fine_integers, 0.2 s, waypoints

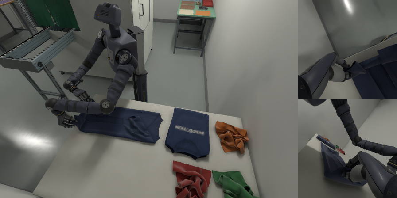R 402 120 903, -27 62 -73, -29 67 68, 3, tips 15 34 126, 22 54 126, 3 51 126, -14 49 122, -28 49 110. L 548 262 902, -53 34 -78, -65 42 63, 0, tips 17 -38 126, 23 -53 126, 9 -53 127, -13 -47 122, -28 -48 109. Base. Camera 382 1002 1767, -34 -56 -75, -85 52 -1
40215,11970,90273,5743,-27316,-10721,336,1500,3421,12583,2192,5368,12640,292,5146,12574,-1351,4907,12213,-2760,4907,10965,54825,26222,90214,12935,-23627,-8446,30,1721,-3750,12581,2288,-5284,12630,912,-5275,12720,-1284,-4739,12186,-2799,-4846,10932,0,0,0

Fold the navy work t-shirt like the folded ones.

38193,13373,92748,5626,-27697,-10156,0,1992,7436,10613,1948,3251,11643,469,4062,11985,-1291,4778,12114,-2795,4991,10960,52964,28102,92730,13374,-23829,-7721,0,2006,-7649,10618,1859,-3144,11623,535,-3929,12008,-1280,-4718,12179,-2791,-4843,10932,0,0,-4
